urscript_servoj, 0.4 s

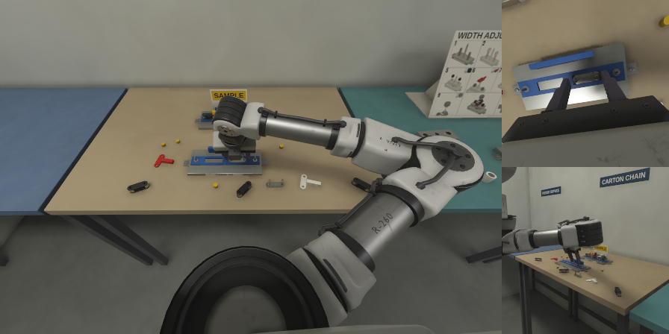R joints 65 97 -84 134 79 -82 -107, 666 15 45, 36 -1 -93, -3 -100 -1, 56. Torso joints 574. Camera 246 -5 509, 62 -4 -78, -6 -100 0
servoj([1.1309, 1.7008, -1.4732, 2.3305, 1.3825, -1.4279, -1.8723])
rq_move(125)
set_torso([0.574])

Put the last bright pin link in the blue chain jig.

servoj([1.2292, 1.7360, -1.3400, 2.3522, 1.5272, -1.4741, -1.9526])
